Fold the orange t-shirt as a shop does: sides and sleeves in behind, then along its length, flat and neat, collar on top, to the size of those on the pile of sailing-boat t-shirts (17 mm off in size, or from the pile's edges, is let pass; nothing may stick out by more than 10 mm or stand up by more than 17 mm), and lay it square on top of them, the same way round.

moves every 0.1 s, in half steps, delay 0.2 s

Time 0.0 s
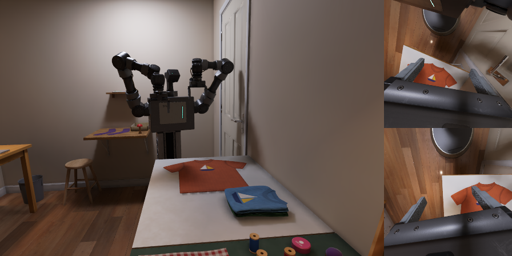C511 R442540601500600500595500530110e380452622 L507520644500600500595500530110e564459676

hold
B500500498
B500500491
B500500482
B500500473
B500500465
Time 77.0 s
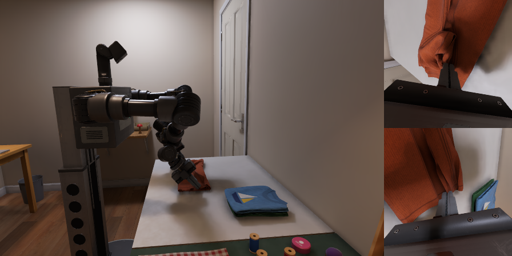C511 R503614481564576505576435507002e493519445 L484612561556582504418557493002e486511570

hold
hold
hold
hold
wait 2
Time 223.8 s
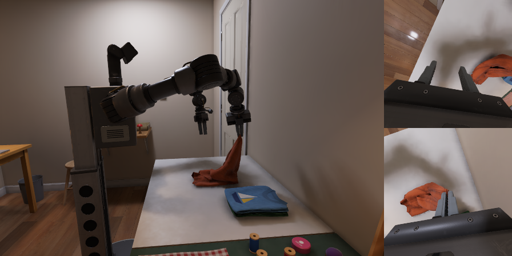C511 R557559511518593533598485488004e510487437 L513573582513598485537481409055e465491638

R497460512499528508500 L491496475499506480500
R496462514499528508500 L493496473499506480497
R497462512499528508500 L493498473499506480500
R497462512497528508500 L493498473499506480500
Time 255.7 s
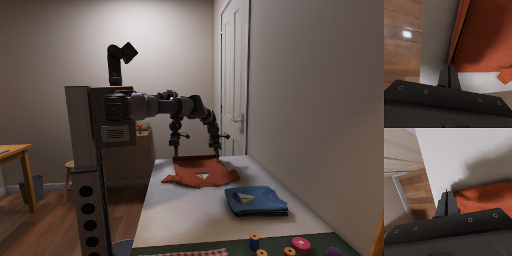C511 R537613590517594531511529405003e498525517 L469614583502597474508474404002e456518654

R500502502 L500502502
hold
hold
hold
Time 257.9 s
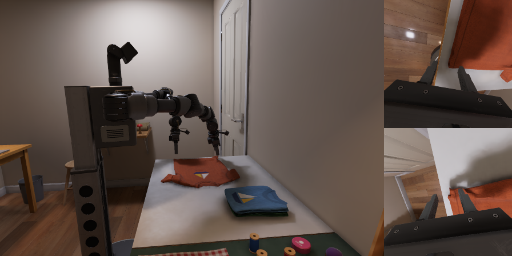C511 R537608595517594531511530405050e495522521 L468609594502597475508475404050e446512662

R499496496500498500500 L502498498500502500500
R500490488498496500500 L506496499502504498500
R501484476498492500497 L510492499502508498500
R502478466496488499500 L514488500502512498500
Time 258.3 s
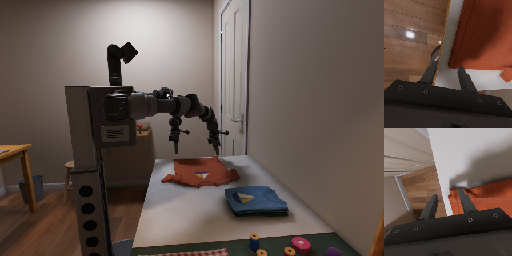C511 R537607594517594531512529405050e496521520 L468608594502597475508475404050e447511661

R502470456494486499500 L518486500502514496497
R501462448492484501500 L522484501504518497500
R502458440490482501497 L524482501504522497500
R500458434490478501500 L530480502505524495500
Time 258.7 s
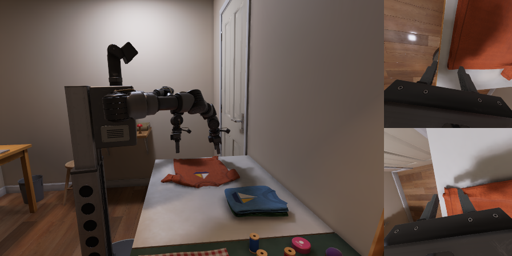C511 R537602587515595529520526406047e502513512 L472606595501597477499477403047e449509660

R501462428490474501497 L532478502507526495496
R499468425488474500500 L534478500507528495500
R499478427488474500500 L536480501507528495500
R499490429490472501500 L536482503507528495500e521474474
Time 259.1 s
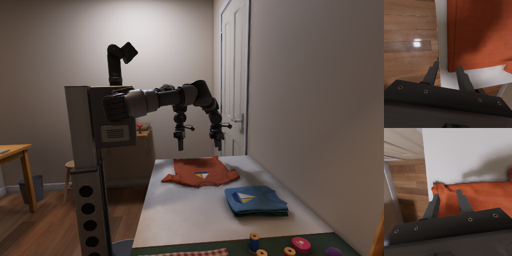C511 R537594573510596524536519409041e508503501 L478602595501598480480481404043e453504656

R501498432492470499500 L536484503507528495497e519474478
R500502434494470499500 L536488503505528495500e517484480
R500500434494470499500 L536490503503528494500e514488482
R498500433494470499500e507474457 L536492503502530496500
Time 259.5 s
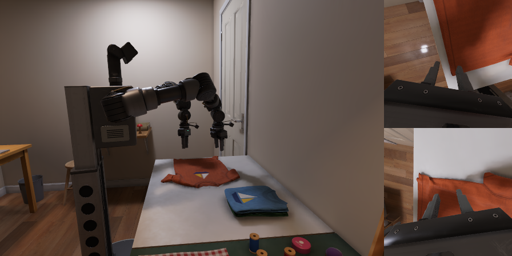C511 R537592558507598520554513417041e511497490 L485598595501599484461486409040e456500651

R498500437494470499500 L536492503502530496500
R498500437494470499500 L536492501502530496500
R498500437494470499500e510494453 L536490501502528496500
R496500437494470499500e510498451 L536492501502528496500
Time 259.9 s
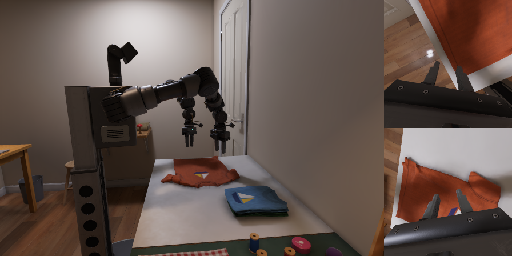C511 R537592545504599517570509430041e512493481 L493597596500599486442489419040e460498647

R496502439494470499500e508498455 L536494503501528496500
R498502439494470499500e507500459 L536494503501530496500
R497502443494472499500e505498458 L536494503501530496500
R497502443494472497500e503496458 L536494501503528494500
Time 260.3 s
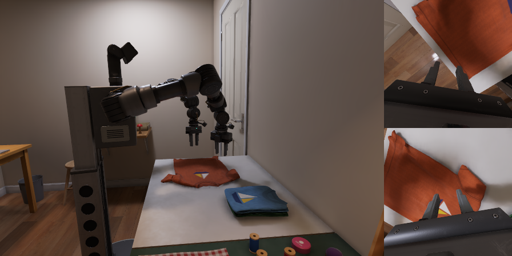C511 R536592532501599513584506446041e514492471 L501595596500599487426491433040e463496643

R497502441494470497500e503502458 L536494501503528494500
R497500443494470499500e503504460 L538494501502530496500
R495500447492470499500 L538494503501530496500
R495500447492470499500 L538496503501530496500
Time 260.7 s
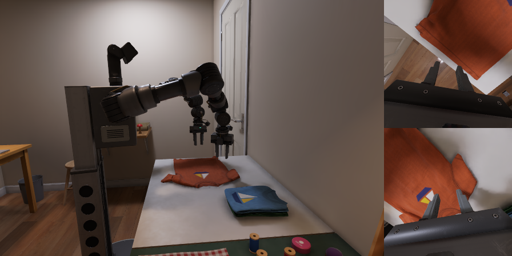C511 R535593520500600510594503465041e515492462 L508594596501599488413495450040e466495638

R494502451494470499500e501502464 L536498505502528496500
R494502453494472499500e503510464 L534498502502526496500
R496502455494474499500 L534496502502526496500
R497502461496476499500 L530498500501524496500e512510485
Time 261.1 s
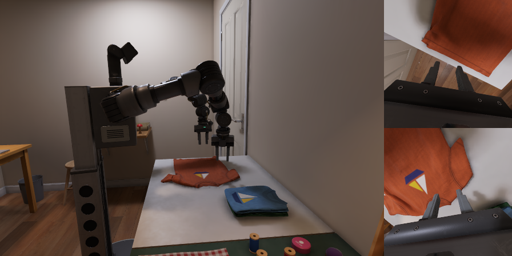C511 R534593510499600505599501486041e515492455 L516593597500599489405497470040e469494633

R496500469496480499500e499504476 L526498503501520496500e511516489
R495500475496484499500e501510478 L520500503500516498500
R496500481496486499500e500508482 L516500502502512498500
R498502486498490500500e499502490 L512500500502510498500
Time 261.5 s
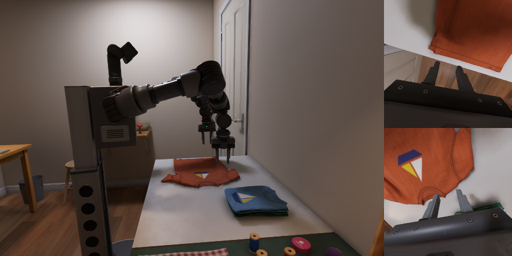C511 R533593502500600502600500502041e515493450 L522593597501599490401499485040e471496630

R499502490498494500500 L508500499
hold
hold
hold
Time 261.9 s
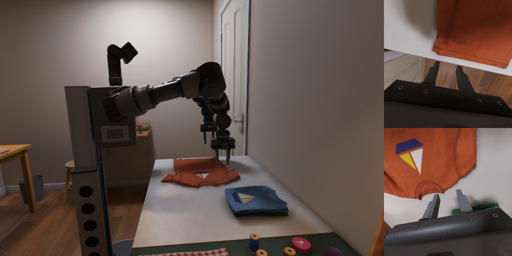C511 R533594499500600500600500509041e514493449 L524593597501600491400500491040e472496628

L500500500500502500500
hold
hold
R498504500 L498504498
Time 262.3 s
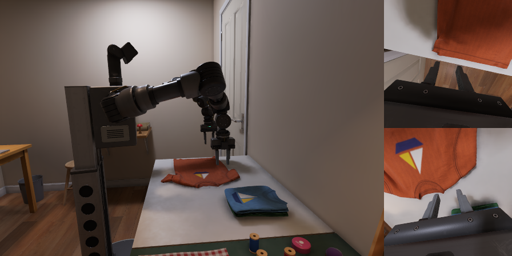C511 R533593499500600500600500509041e514493449 L524593597501600491400500492040e472496628

R498510500 L499510496
R498520500 L499518492502498500500
R500526500 L501524490504498501500
R500530502 L502530488506500501500
